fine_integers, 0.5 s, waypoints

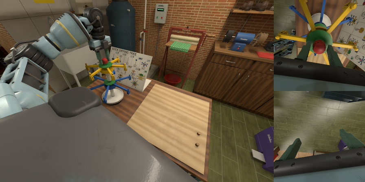R 367 -403 1197, 1 1 -100, 86 51 1, 110. L 417 550 1149, 0 -1 -100, 100 9 0, 46. Base. Head 39 44. Camera 108 52 1424, 56 46 -69, 63 -78 0
36662,-40342,119741,15577,27219,192,11000,41694,55006,114863,21081,23150,-111,4590,0,0,0,6817,7607

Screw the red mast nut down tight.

36657,-40338,119735,15521,27120,255,11000,41652,55057,114822,13109,28423,-156,590,-24,-15,1,6804,7598
